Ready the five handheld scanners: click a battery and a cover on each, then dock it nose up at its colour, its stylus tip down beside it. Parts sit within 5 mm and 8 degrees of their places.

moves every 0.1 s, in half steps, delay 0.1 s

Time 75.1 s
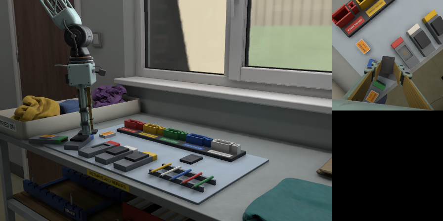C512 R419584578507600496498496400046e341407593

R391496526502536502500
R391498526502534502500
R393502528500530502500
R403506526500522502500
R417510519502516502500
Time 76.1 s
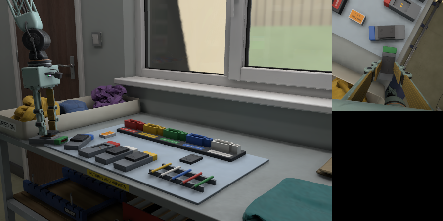C512 R382587587507600495464497407046e325397598

hold
R500506500
R500512498
R502514498
R500512498
R500514500
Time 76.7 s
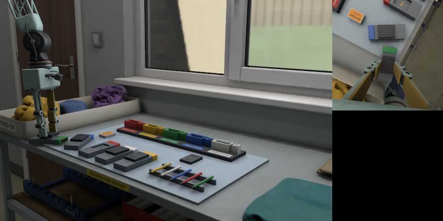C512 R383590586507600495464497407046e328399597

R502518500
R502522500
R504528498
R502530498
hold
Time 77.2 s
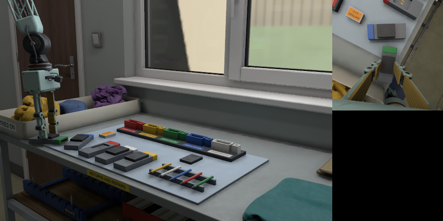C512 R383591586507600495464498407046e329399597

hold
R502516500
R502504500
R500496500
R500490500
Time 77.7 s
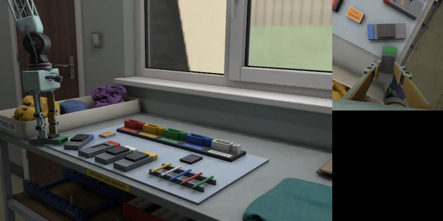C512 R383591586507600495464497407046e329399597

hold
hold
hold
hold
R500504500
R500510500500500500511
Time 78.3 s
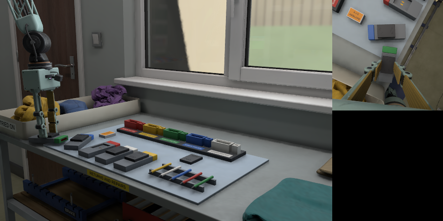C512 R383590586507600495464497407046e328399597

R502508500
hold
hold
hold
hold
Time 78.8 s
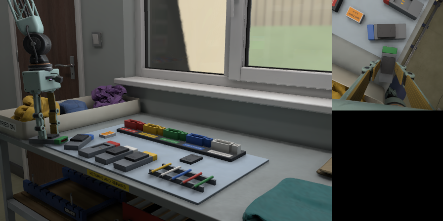C512 R383591586507600495464497407058e329399597

R500478500500500500494
R504458502500498500500
R522456509498490502500
R553476518498476504500
R585492531500454506500
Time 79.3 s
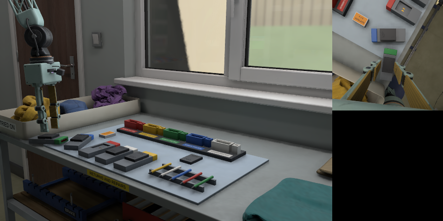C512 R390583589506600494477496403052e325397599

R606500538500436506500
R610506540500426506500
R604508538502422506500
R603510536504422504500
R608512538504422502500
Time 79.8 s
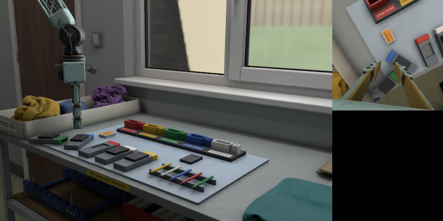C512 R415584598500600497538497407052e343407603

R603514536504428500500
R595518534504442500500
R573524527504460498500
R545526516504478496500
R522522505502490496500
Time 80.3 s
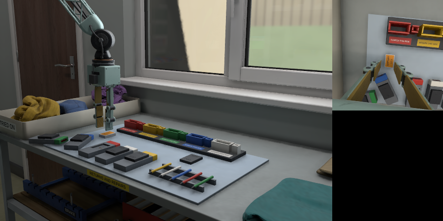C512 R437589606498600499575501434052e358418607

hold
hold
hold
hold
R500510500
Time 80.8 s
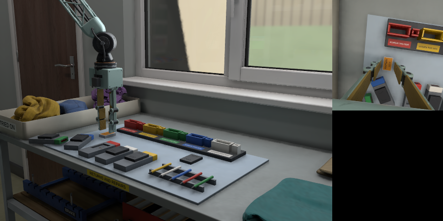C512 R438591606499600500576500435052e359419607

R500518500
R500520500
R500514500
R500508500
hold
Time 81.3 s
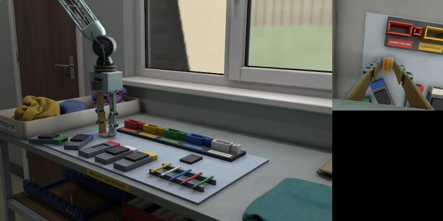C512 R438595606499600500576500435052e361421607

hold
R500500500500502498474
hold
R500500500500500500500
hold
hold
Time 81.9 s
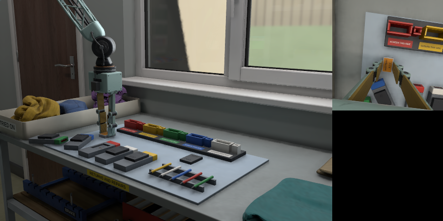C512 R438595606500600500576500435039e361421607

R500500500
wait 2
R500486494
R501472486
R501468464
R502476440
